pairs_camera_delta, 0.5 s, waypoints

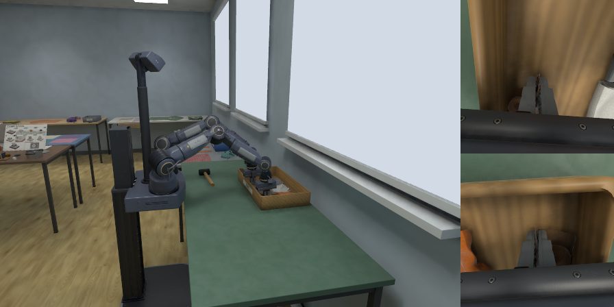R 210 270 1609, 7 96 27, -97 14 -22, 3. L 149 213 1830, 8 96 26, 96 -14 23, 4. Base. Camera 688, 0 -97 -25

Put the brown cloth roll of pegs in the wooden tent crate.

R: position x=-4 y=+0 z=-1 rotation rx=+0.6 ry=+0.1 rz=-1.5 grip=-3 | L: position x=-4 y=+0 z=-1 rotation rx=+0.2 ry=+0.3 rz=-1.0 grip=-4 | base forward=+0 left=+0 turn_left=+0.0
